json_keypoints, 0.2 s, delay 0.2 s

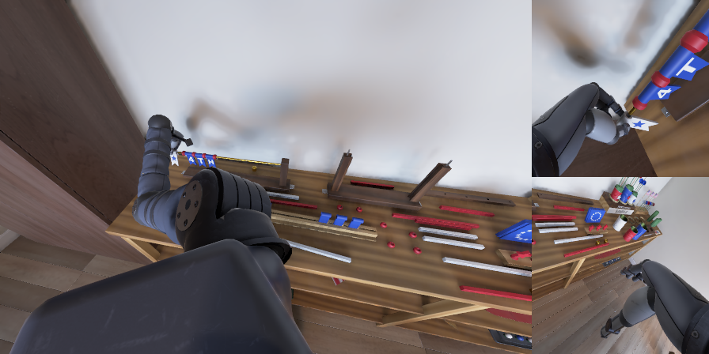R 511 -200 1177, 0 0 -100, 100 0 0, 96, tips 15 -12 123, 21 106 124, 4 106 125, -13 107 122, -28 104 102. L -100 845 981, -44 17 -88, -50 -86 8, 5, tips 15 -32 124, 16 -59 126, 7 -44 66, -10 -41 58, -22 -41 53. Base. Head 70 46. Camera 78 76 1487, 24 65 -72, 94 -34 0
{"right": {"points": [511.1, -200.1, 1296.9, 453.0, -200.2, 1176.9, 569.0, -200.2, 1176.8], "thumb": [15.0, -12.0, 123.1], "index": [21.1, 105.6, 124.2], "middle": [4.0, 106.3, 125.3], "ring": [-12.5, 106.7, 121.6], "little": [-28.1, 104.4, 102.2]}, "left": {"points": [-46.5, 824.7, 1086.2, -105.9, 834.6, 981.7, -93.5, 855.9, 979.6], "thumb": [14.7, -31.7, 124.2], "index": [15.7, -58.7, 125.8], "middle": [6.8, -44.0, 65.5], "ring": [-10.0, -41.4, 58.1], "little": [-21.8, -41.0, 52.6]}, "base": [0.0, 0.0, 0.000], "head": [1.222, 0.801]}

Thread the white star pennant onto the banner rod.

{"right": {"points": [511.0, -200.5, 1296.8, 453.0, -200.6, 1176.8, 569.0, -200.5, 1176.8]}, "left": {"points": [-22.8, 810.3, 1086.7, -80.7, 822.3, 981.8, -70.7, 839.5, 980.2], "thumb": [16.7, -38.7, 123.2], "index": [16.8, -51.2, 123.6], "middle": [6.7, -43.9, 65.3], "ring": [-10.0, -41.6, 58.0], "little": [-21.3, -40.6, 52.8]}, "head": [1.220, 0.800]}
